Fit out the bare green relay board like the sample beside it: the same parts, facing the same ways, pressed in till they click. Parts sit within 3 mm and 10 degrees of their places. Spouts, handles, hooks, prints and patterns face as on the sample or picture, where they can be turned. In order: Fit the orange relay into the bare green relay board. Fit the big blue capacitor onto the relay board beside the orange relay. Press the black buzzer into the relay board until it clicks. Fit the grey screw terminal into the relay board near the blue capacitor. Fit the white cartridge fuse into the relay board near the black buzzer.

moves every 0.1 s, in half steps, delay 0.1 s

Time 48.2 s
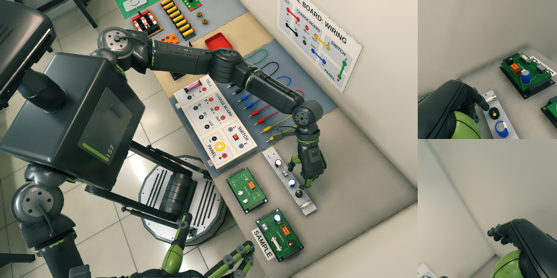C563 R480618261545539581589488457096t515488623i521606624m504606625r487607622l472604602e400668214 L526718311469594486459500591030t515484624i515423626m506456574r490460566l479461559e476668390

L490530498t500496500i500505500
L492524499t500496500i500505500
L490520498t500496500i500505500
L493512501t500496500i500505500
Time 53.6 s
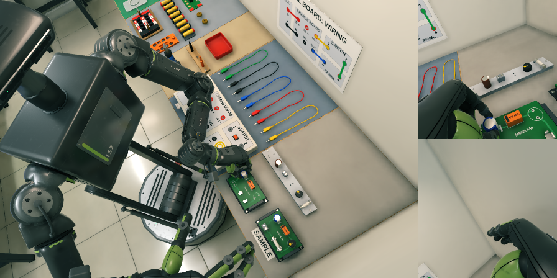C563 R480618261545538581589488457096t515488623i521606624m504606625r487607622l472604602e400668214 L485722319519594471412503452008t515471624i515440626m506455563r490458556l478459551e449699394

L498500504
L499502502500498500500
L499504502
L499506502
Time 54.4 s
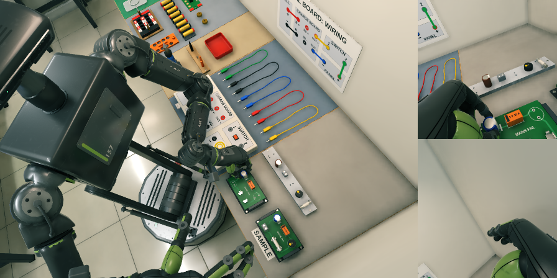C563 R479618261545538581589488457096t515488623i521606624m504606625r487607622l472604602e400668214 L485722319520594471413504451008t515471624i515440626m506455563r490458556l478459551e448699394

L497504501t504470488i506528486m500500501l500500501
Lt506457477i509541474r499500501
L497506501t507454475i510543472r499499500
L497508503m500500499l500499500
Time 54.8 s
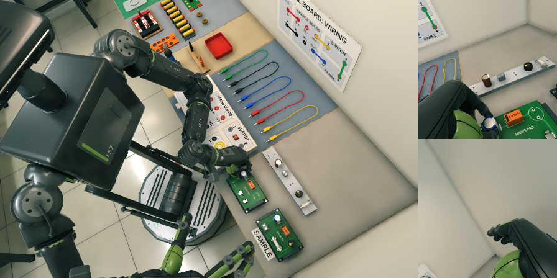C563 R480618261545538581589488457096t515488623i521606624m504606625r487607622l472604602e400668214 L485723319520594471413504451007t515469624i516440625m506455564r490458557l478459552e448699393

Li510544471
L498508504t506458476i510546470
hold
Lt505461478i511548469l501500499
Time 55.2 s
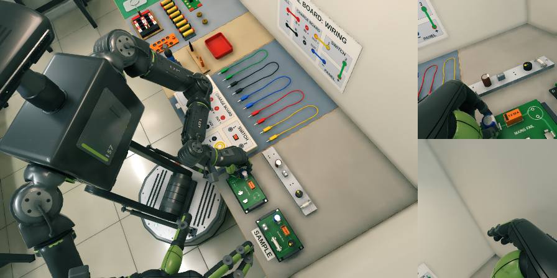C563 R479618261545538581589488457096t515488623i521606624m504606625r487607622l472604602e400668214 L484723319520594471413503451005t516465623i515437626m506455563r490457556l478458551e448699393

hold
Lt504463480i511550467
L498506504
L495508502
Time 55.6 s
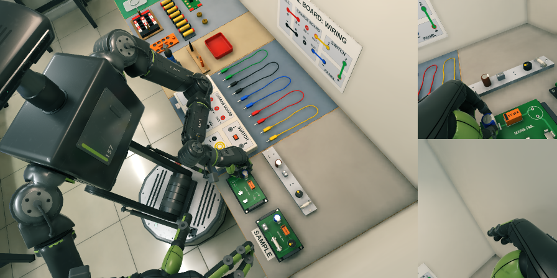C563 R479618261545538581589488457096t515488623i521606624m504606625r487607622l472604602e400668214 L484723319520594471413503451004t516464622i515436626m506455563r490457556l478458551e448699393

L491508501
L492510503
Lt504465481
L495510502
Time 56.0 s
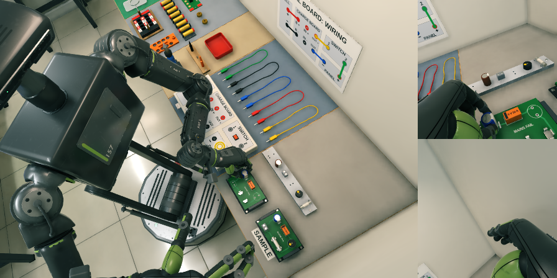C563 R480618261545538581589488457096t515488623i521606624m504606625r487607622l472604602e401668214 L484723318520594471413504451004t516463622i515434626m506455563r490457556l478458551e447700393

hold
hold
L493510501
L490514498
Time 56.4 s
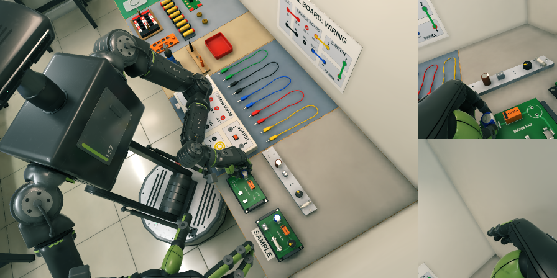C563 R479618261545538581589488457096t515488623i521606624m504606625r487607622l472604602e400668214 L484723318521594471413504451004t516463622i515434626m506455563r490457556l478458551e447700393

L490516498
L491518501t504467483i512553467
L493514501
L493508501e504496502
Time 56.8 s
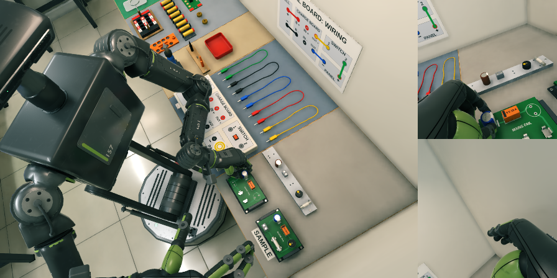C563 R479618261545538581589488457096t515488623i521606624m504606625r487607622l472604602e400668214 L483724318521593471413504451003t516461622i515432626m506455563r490457556l478458551e447700393

L495500502
L495496502
L495494502
L496494500
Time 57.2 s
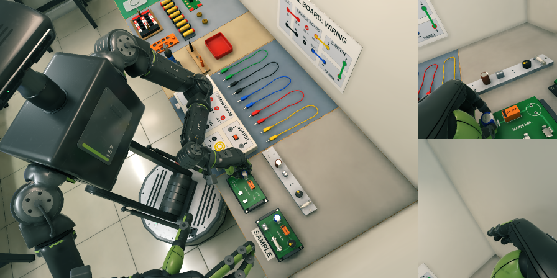C563 R480618261545538581589488457096t515488623i521606624m504606625r487607622l472604602e400668214 L483724318520594472413504451003t515462622i515433626m506455563r490457556l478458551e448699393

Li512554466
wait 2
L497496501500500500500t503475488i508544478
L498496504t501491497i502516496
L498494504t500501500i500499500
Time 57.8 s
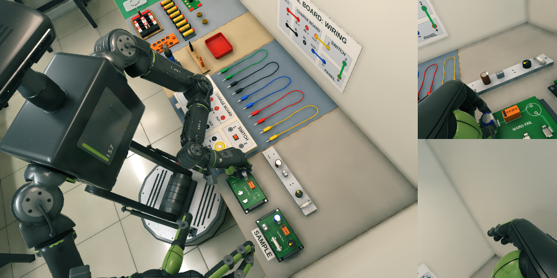C563 R480618261545539581589488457096t515488623i521606624m504606625r487607622l472604602e400668214 L483724318520594472413504451003t515462623i515433625m506455563r490457556l478458551e448699392

L497490503t500501499i499495500
L496482505t500503499i500493500
L497476507t500521500i500483499m500501505r500502503l500502504
L504476506500508500500t500523501m500501506r500501503l500501503
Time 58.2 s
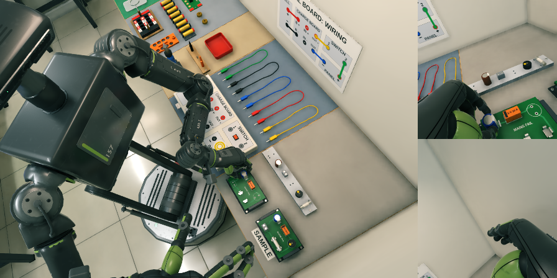C563 R479618261545538581589488457096t515488623i521606624m504606625r487607622l472604602e400668214 L483722318520594472413504451009t515466623i515429626m506455563r490457556l478458551e448699392

L514480504500518500500t500517501i500494499m500500506r500502506l501502506
L522484499499528502500t500506501i500502500m500500506r500501503l500501503
L530488495499534502500m500500505l500500503
L537488494499538502500m500501504r500500502l500500502
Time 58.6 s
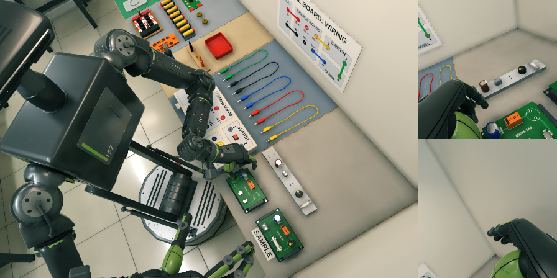C563 R480618261545538581589488457096t515488623i521606624m504606625r487607622l472604602e400668214 L485718318516594470407503462035t514487624i515418625m506456570r490459562l478460556e451696396

L544490493499538502500e532466537
L553492487500538500500m500500501r500500502e534462532
L558494485500538500500r500500502l501500501e531464524
L563494483499538502500r500500502l501500501e532464518
